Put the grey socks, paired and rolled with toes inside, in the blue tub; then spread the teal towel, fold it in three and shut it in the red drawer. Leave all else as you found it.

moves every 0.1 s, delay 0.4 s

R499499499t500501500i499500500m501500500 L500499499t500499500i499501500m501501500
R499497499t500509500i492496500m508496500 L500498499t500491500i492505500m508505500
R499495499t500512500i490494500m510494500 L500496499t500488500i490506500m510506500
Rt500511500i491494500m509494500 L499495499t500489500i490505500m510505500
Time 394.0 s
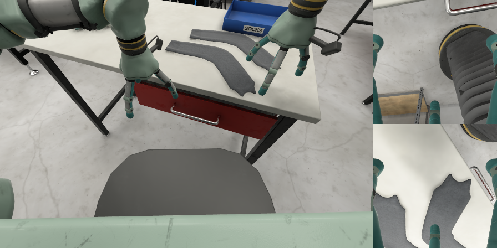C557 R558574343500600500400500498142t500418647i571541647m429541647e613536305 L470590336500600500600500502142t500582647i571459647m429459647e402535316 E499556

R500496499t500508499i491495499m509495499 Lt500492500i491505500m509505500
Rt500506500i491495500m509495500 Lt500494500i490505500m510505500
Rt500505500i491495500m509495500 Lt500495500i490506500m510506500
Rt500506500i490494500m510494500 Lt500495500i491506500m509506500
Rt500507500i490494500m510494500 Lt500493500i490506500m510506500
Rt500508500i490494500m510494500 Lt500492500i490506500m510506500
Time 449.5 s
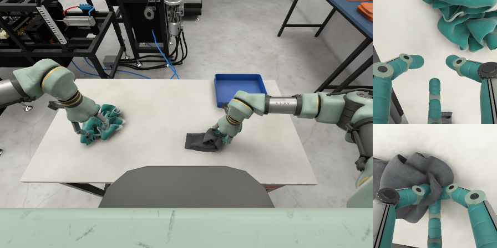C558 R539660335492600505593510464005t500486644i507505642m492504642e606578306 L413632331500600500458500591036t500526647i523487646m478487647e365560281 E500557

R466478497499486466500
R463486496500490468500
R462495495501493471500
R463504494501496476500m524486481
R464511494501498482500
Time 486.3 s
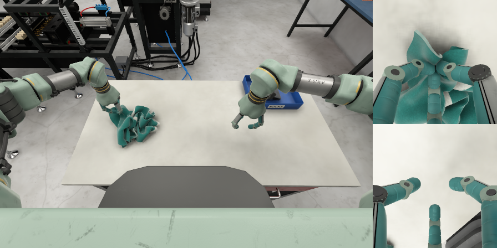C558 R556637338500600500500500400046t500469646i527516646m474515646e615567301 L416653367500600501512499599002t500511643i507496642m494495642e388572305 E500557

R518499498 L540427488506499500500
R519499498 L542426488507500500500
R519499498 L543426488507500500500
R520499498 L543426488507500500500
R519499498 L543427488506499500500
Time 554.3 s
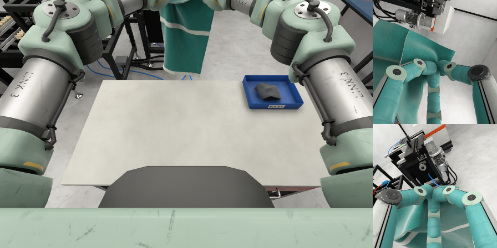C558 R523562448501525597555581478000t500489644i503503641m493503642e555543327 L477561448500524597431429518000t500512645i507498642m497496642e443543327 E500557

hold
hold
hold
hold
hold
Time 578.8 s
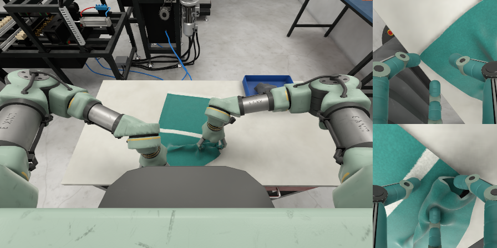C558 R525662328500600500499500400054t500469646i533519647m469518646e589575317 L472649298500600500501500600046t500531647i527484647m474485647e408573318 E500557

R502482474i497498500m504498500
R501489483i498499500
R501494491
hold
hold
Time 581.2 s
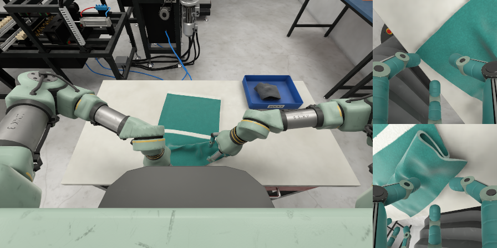C558 R527653313461592502536517408046t500469646i527516646m473516647e613573302 L475650298500600500501500600046t500531647i527484647m474485647e411574319 E500557

R498511496
R500505492
R502502487
R504501482
R505500479i503503502
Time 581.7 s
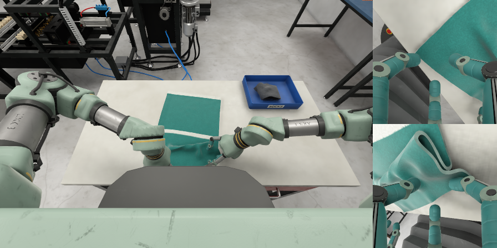C558 R526660312451587500543524413046t500469646i527516646m473516647e617577296 L475651298500600500501500600046t500531647i527484647m474485647e411574319 E500557

R505500478500500500500
R505500477i504504502
R504500476i505505502
R504500476
R503500477i506506502
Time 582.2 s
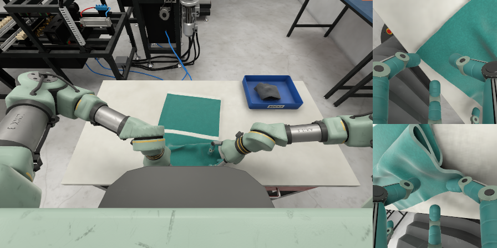C558 R527661308451587500543525413044t500469646i524513645m473516647e618579294 L475651298500600500501500600046t500531647i527484647m474485647e411575319 E500557

R503500478i506506502
R502498482i507506502
R501495486i507507502
R501488492499501499500e501493502
R500481496498503496500i506506502
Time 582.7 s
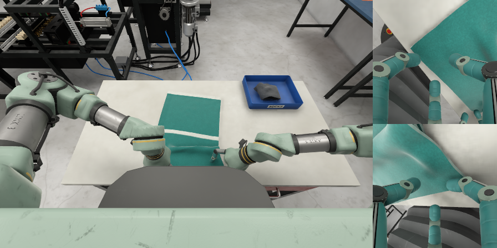C558 R529661299450587501543525413044t500469646i525513646m473516647e621581289 L475651298500600500501500600046t500531647i527484647m474485647e411575319 E500557

R499478501498508491500
R498479503496514485500i498498500
R498482506495519479500i496496499
R498485507494522475500i495496499
R497487508494524473500i497497499
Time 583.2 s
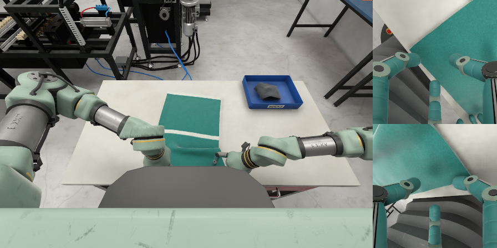C558 R530657295452588500542523412050t500469646i531520648m473516647e623580287 L475651298500600500501500600046t500531647i527484647m474485647e410575319 E500557

R497488508494523473500e446492550
R498490507495520477500e451491541
R499492505496515483500e462491529
R500495502498509489500
hold
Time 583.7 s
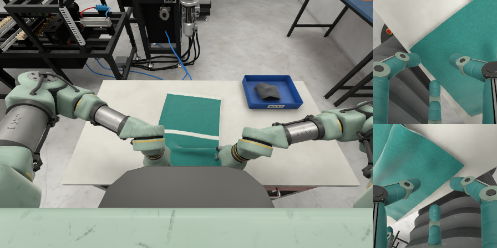C558 R530652298481598502521507402047t500469646i527516647m473516647e612579300 L475651298500600500501500600046t500531647i527484647m474485647e411574319 E500557

hold
hold
hold
R499499499
R500502498 L500501498501499500500
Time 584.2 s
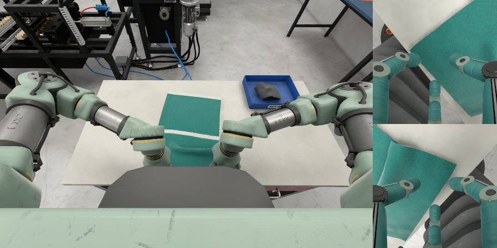C558 R531649300500600500505500400046t500469646i527516647m473516647e598576312 L475651298500600500501500600046t500531647i527484647m474485647e411574319 E500557

R501506497500499500500 L500505495501497500500
R502514496500498500500 L501512490500495501500
R503522495500497501500 L502519487500493501500
R503527495 L502524487500493501500
R503528496 L502526490501494500500
R502525497501499500500 L501523494
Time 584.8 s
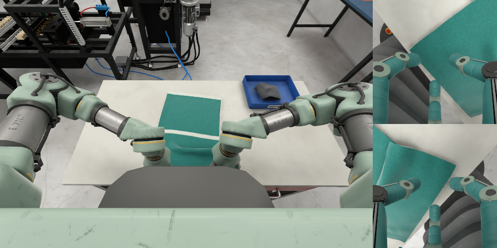C558 R531651299500600500506500400046t500469646i527516647m473516647e598577312 L475652297500600500499500600046t500531647i527484647m474485647e411575319 E500557

R501518498 L500518497
R500512499 L499511499
L499506499
hold
hold
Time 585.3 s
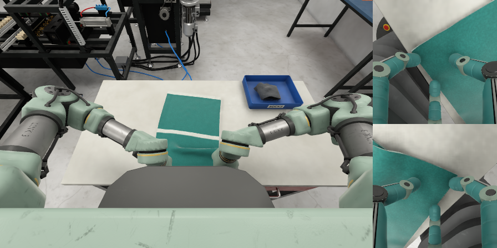C558 R532661298500600500508500400046t500469646i527516647m473516647e599583309 L476661293499600500491500600046t500531647i527484647m474485647e413584316 E500557

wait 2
R500501499 L500500499
R500502499 L500502499m499499500
R500504499
Rt500503500i497499500m502498500 L500502499m501500500
R498503499t500509497i489494496m511493496 L501502499t500492498i490506497m511506497
R497502499t500518494i477487490m522487490 L502501500t500483494i479512491m521512491
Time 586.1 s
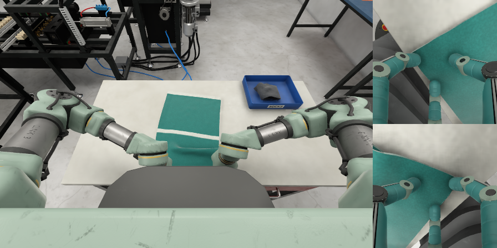C558 R532663298500600500508500400046t500469646i527515647m473516647e599585308 L476664294500600501491499600046t500531647i527484647m474485647e413586315 E500557

R496502500t500525488i469482481m532482481 L503501500t500475489i470517483m530518483
R497501500t500521490i475486484m527485483 L503501500t500478489i474515483m528516482
R496500499t500515494i483490490m518491490 L504500499t500485493i484510490m517510489
R496500498m516492491 L504500499i486508492m513508492
R496502498t500515493i481490489m517491490 L504500499t500486494i485509491m514508492
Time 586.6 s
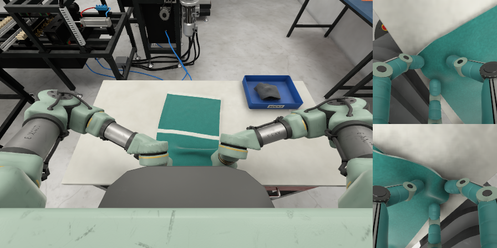C558 R532664299500600500508500400034t500475645i521512645m477512645e598586308 L476664294500600501491499600037t500527646i522487645m477487646e413586316 E500557

R496503499t500517491i479489487m519490488 L504501500t500483492i483510489m516509490
R496503499t500518491i478489486m520490487 L504502500t500482492i483510490m516510491
R495502499t500518490m520489486 L504502500i484510491m515509492
R495502499i477488484 L504502500t500483492
R495502499m521488485 L504502501t500481490i481512487m518511488
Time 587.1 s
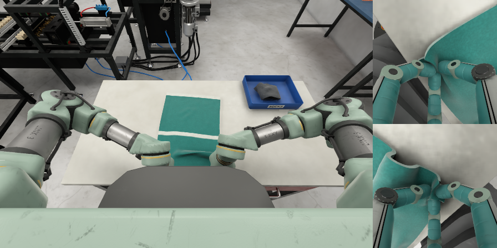C558 R530665298500600501508501400006t500486643i510504640m492503640e597586309 L477665294500600501491499600001t500513642i506496639m496497638e414587316 E500557

R495502499t500518490 L504502501t500478487i478514483m520513484
R495502499 L504502501i477515482m521513483
R495502499i476488484 L504502501i477515481m521514482
R496503499t500518489 L504502500
R497503499i476487483m521488484
